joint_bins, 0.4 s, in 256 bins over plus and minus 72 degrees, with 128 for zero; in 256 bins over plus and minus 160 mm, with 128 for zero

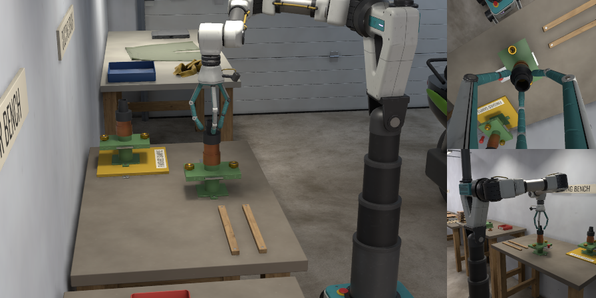R joints 98 32 -104 106 93 -78 43, 561 -76 1040, 0 0 -100, 87 50 0, 54, tips 0 -34 200, 28 17 200, -29 17 200. Torso joints 476. Camera 922 1996 1707, -18 -93 -33, -98 19 0

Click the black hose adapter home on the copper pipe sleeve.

128 128 128 128 128 128 128 73 128 130 128 125 126 128 131 126 128 128
